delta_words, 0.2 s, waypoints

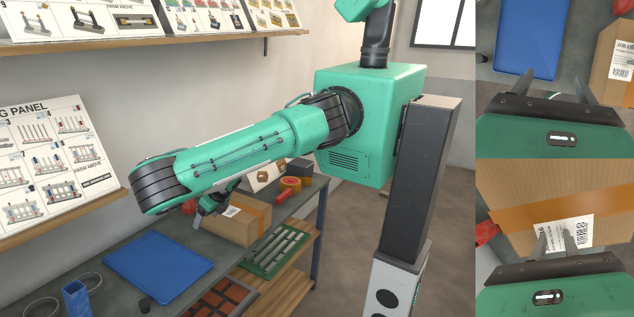R -56 694 1200, -1 100 -1, 80 0 -59, 32. L -103 625 967, -36 90 25, 59 0 81, 80. Base. Camera 1619, 0 39 92, 100 -1 0

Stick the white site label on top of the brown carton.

R left 3 down 11 away 2 tipaway 0 L right 0 tipaway 0 B500500500
